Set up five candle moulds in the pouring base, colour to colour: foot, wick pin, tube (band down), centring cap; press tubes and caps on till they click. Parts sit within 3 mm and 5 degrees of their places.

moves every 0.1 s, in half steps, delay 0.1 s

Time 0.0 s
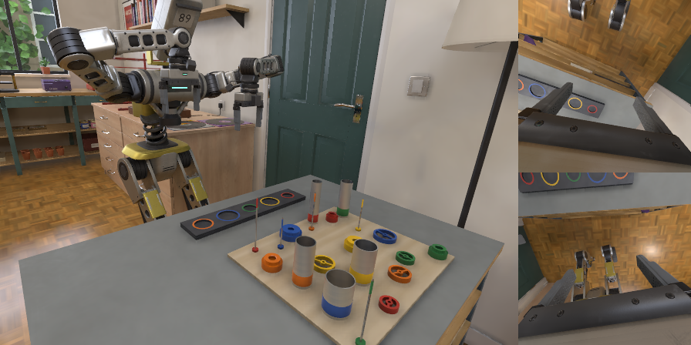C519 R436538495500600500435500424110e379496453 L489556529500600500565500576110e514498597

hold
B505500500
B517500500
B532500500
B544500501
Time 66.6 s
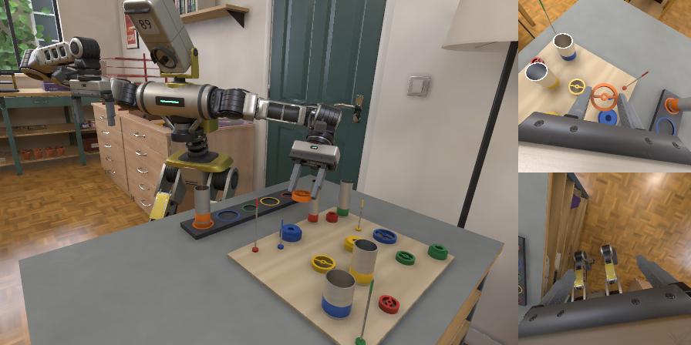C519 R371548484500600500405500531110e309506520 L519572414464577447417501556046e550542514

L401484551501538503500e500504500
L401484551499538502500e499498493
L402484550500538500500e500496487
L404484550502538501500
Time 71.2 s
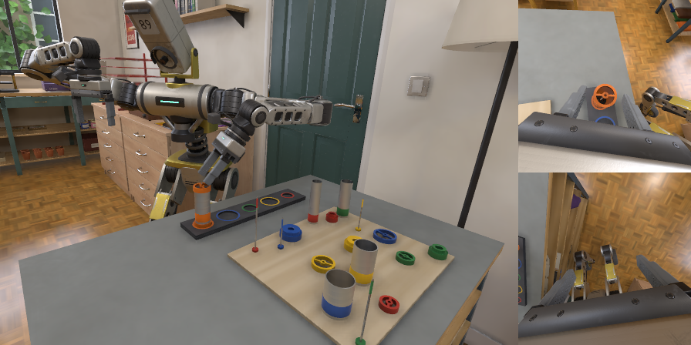C519 R371548484500600500405500531110e309506520 L465573436444580478463500593063e548534497

L574520483510482478512e502510514
L583528483512480475500e502512514
L590530482512480475500
L592532483514478474500
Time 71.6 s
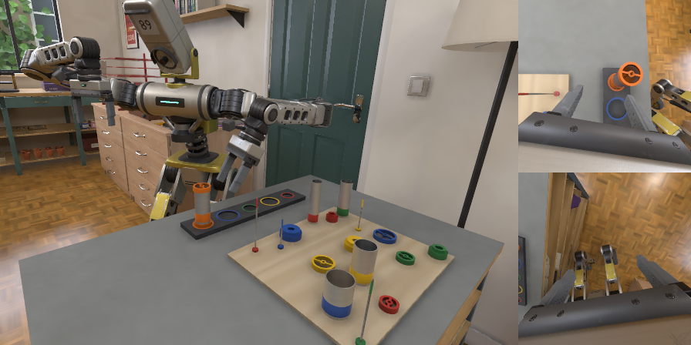C519 R371548484500600500405500531110e309506520 L482578432462590478450500587075e548536500

L591532485516478474500
L591530485518478475500
L591530485518478475500
L586530485517478477500
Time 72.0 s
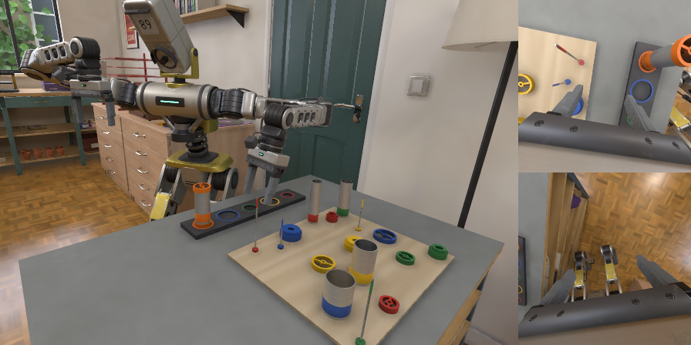C519 R371548484500600500405500531110e309506520 L503585429483598486436500577075e548535499

L584530486518480480500
L571532489517482482500
L557534491513486486500
L537538495509490491500
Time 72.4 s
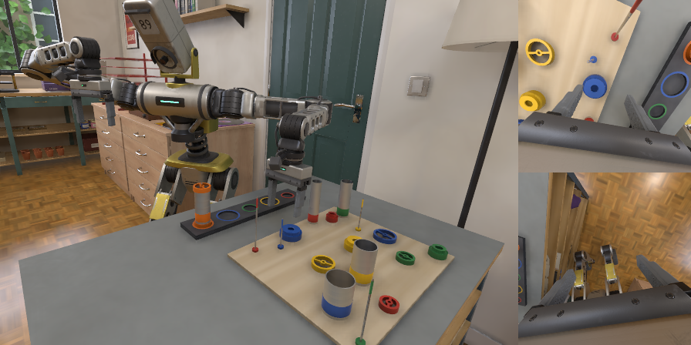C519 R371548484500600500405500531110e309506520 L519592426497600497426499567075e547534495

L523540497505494494500
L512530499
L503518499
L500508500500500500500
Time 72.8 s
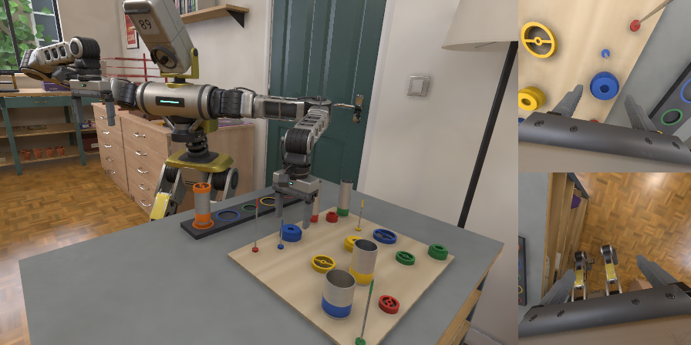C519 R371548484500600500405500531110e309506520 L522599426500600500424500565075e546534493

L500504500
hold
hold
hold
L500508500
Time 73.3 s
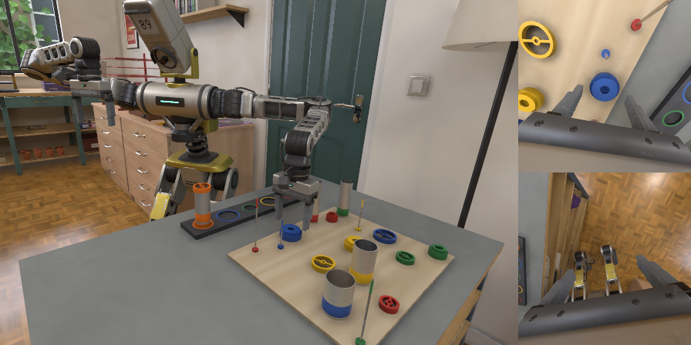C519 R371548484500600500405500531110e309506520 L522600426500600500424500565075e546534493

L500518500
L501528498
L501534498
L500528500
